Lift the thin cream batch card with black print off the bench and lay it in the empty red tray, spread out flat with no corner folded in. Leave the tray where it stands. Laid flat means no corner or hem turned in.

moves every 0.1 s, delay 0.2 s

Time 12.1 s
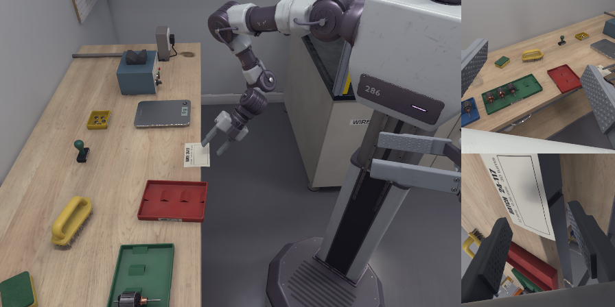C543 R484702468434572477572569506060e502600507 L551576333411517542546531583104e656607298

hold
R501500499500500501500
R501500499
hold
R499500500
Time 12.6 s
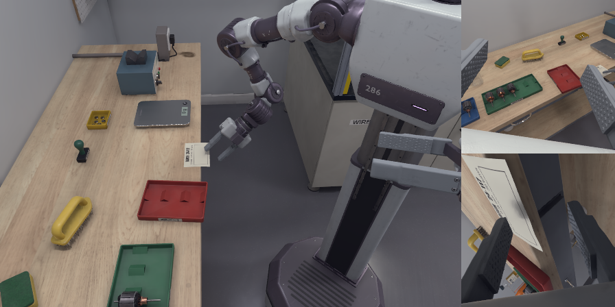C543 R485707468429566475567574503060e508613506 L551576333411517542546531583104e656607299

R497499500
R492499499e499495502
R487500499e498493503
R483500498
R480500498
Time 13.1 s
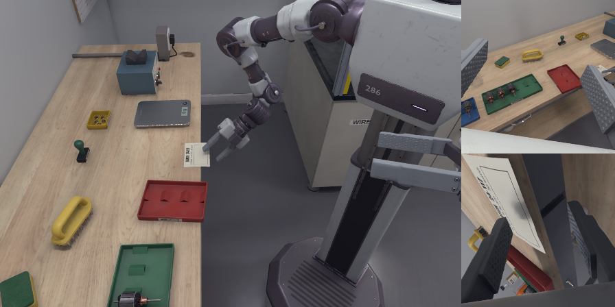C543 R483707468429566475567574503060e508613506 L551575333411517542546531583104e656607299

R482500497
R487500498
R493499499500500501485
R498497500
R501496500500500500472
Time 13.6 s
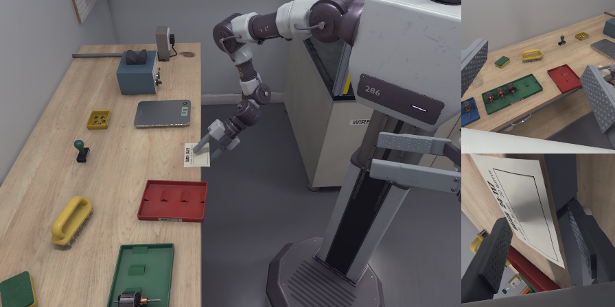C543 R475708467429566475567574503060e506609506 L551576333411517542546531583104e656607298

R502494500
R501493500500500500471
R501492500
R500491501500500500478
R500490501
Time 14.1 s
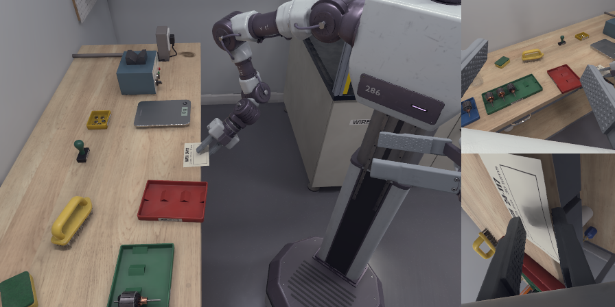C543 R475706467428565475567574503025e505607507 L551576333411517542546531583104e656607299

R500491500500500500494
R500492500
R500494500
hold
hold
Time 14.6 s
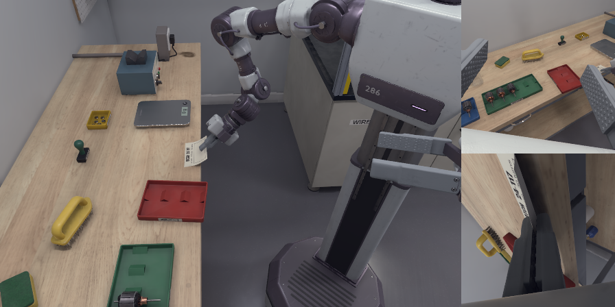C543 R474702467429566476567574503001e504604507 L551576333411517542546531583104e656607299

hold
R501492497500497500500
R499483493500495500500
R497468487500490500500
R495460480500486500500
R494462474501482500500
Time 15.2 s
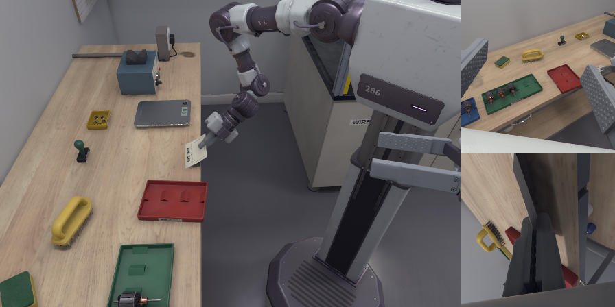C543 R473698465430566473567574506001e503601508 L551576333411517542546531583104e656607299

R494472471501479500500
R494482470500478500500
R494490471500478499500
R494494471500478499500
R494497471501478499500
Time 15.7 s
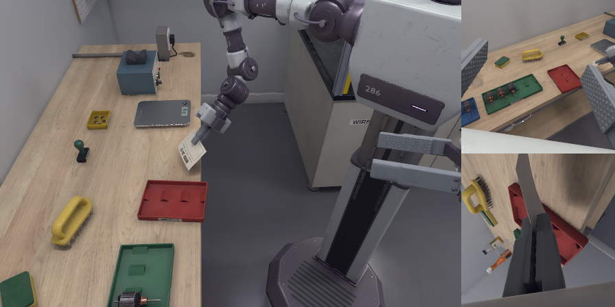C543 R470685454440566456563574525001e499583509 L551576333411517542546531583104e656607299

R495498471501478499500
R495498471501478499500
R495498473500478499500
R495498473500478499500
R496499473501479499500
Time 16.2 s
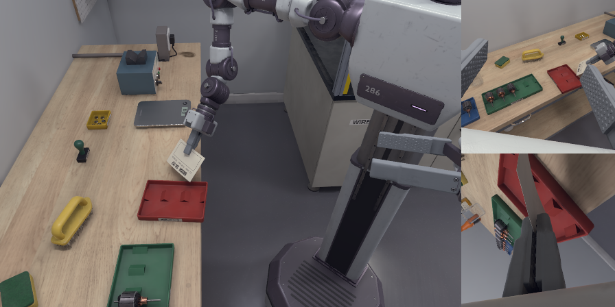C543 R467684439462568437549573548001e498578508 L551576333411517542546531583104e656607298

R496498473501479499500
R496498473501478500500
R495498474500478500500
R496499474501478499500
R496499475501479499500
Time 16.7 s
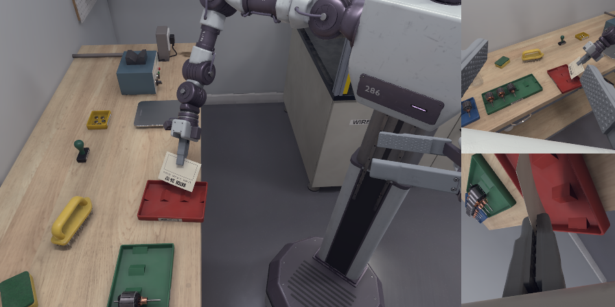C543 R464683427485568429532572562001e496581506 L551576333411517542546531583104e656607298

R496499476501479500500
R497499478501481500500
R498498483501485499500
R499498489501490499500
R500499495
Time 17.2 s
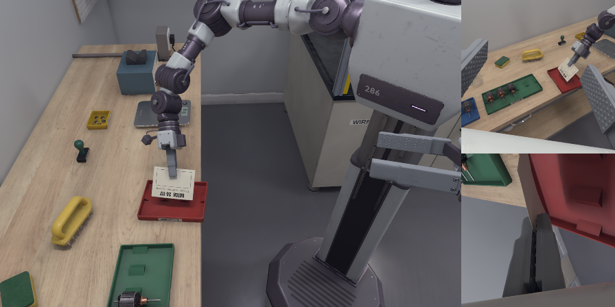C543 R461684414512569429508571570001e492591498 L551576333411517542546531583104e656607298

hold
hold
hold
R502499500
R502501500
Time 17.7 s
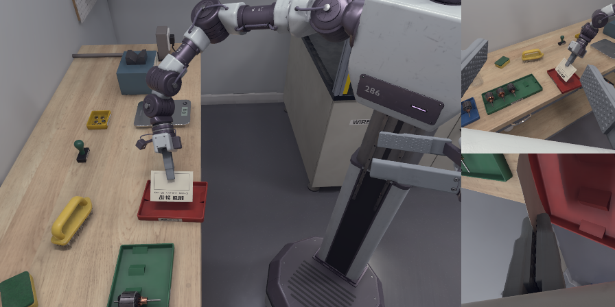C543 R460683412517569430504570571001e490594494 L551575333411517542546531583104e657607298

R502504500
R502510501
R501516501
R501522502499500501500
R502524503
R503523507
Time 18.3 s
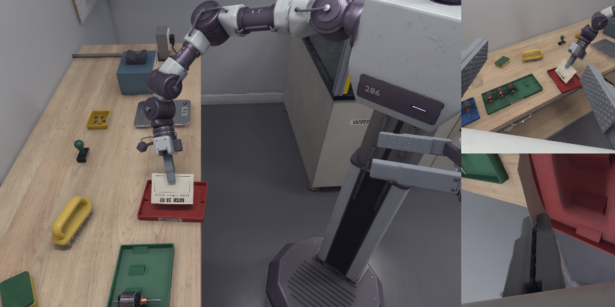C543 R460686412517569430504570571001e490596493 L551576333411517542546531583104e657607298

R502518511
R502514513500500500514
R501510510
R502504504500500500528
R501497500
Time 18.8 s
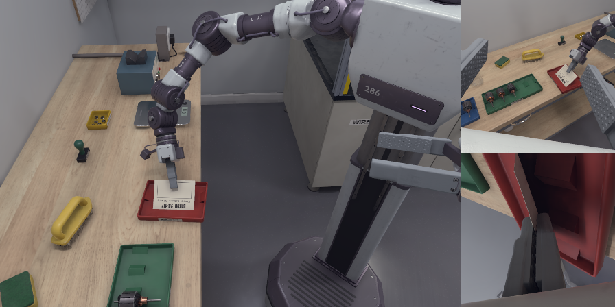C543 R460697416517569430503571570002e491602490 L551576333411517542546531583104e657607298

R501493498
hold
hold
hold
R501499502
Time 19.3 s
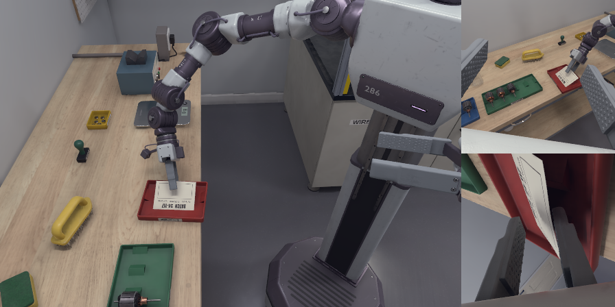C543 R460697416517569430503571570030e491602491 L551576333411517542546531583104e657607299

R501498504
R502497508
R502495511
R502492513
R502486514500500500503
R503473516501500501500
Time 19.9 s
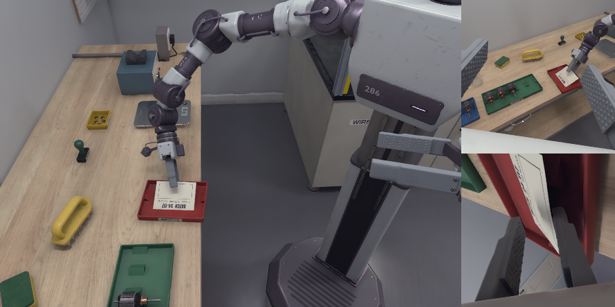C543 R461697419517569430503571570030e491601492 L551576333411517542546531583104e657607299

R502462519502499502512
R502459517506497503500
R502462514509496505518
R502466510511495506500
R502471509510495506510
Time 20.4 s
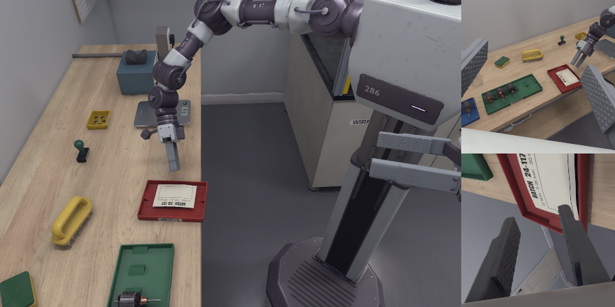C543 R461686426516571431502570572042e493589500 L551576333411517542546531583104e657607299

R502479507508496504500
R501486505506497503500
R501493503
hold
hold
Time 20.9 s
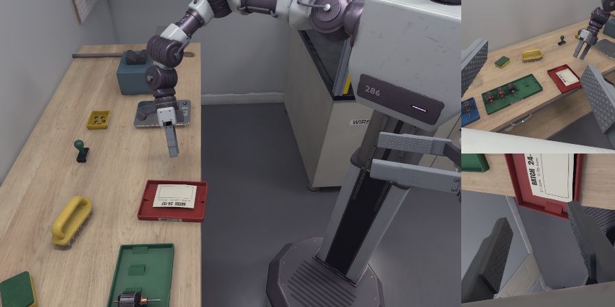C543 R461673430514582444492557581060e494579503 L551576333411517542546531583104e656607298

hold
hold
hold
hold
hold
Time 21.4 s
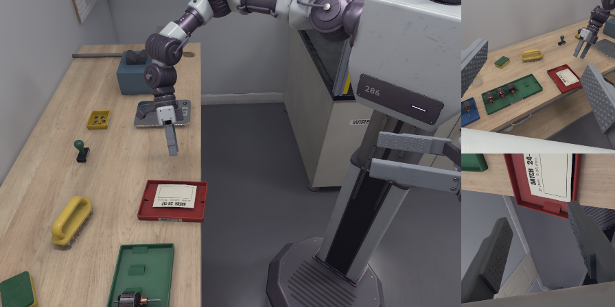C543 R461672431514583446490556582060e494579503 L551576333411517542546531583104e656607298

hold
hold
hold
hold
hold
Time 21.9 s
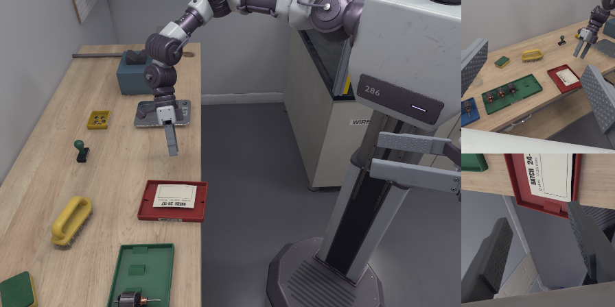C543 R461672431514583446490556582060e494579503 L551576333411517542546531583104e657607299

done
